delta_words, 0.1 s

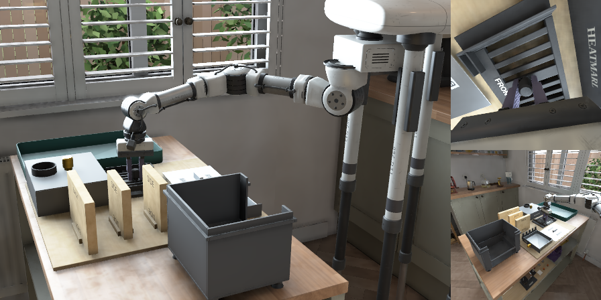R -281 676 1659, -3 100 -1, -97 -3 -25, 24. Base. Camera 711, 0 33 94, 100 -1 0

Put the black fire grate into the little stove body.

R right 2 up 12 away 1 tipnear 2 tipleft 6 close 24 B500500500
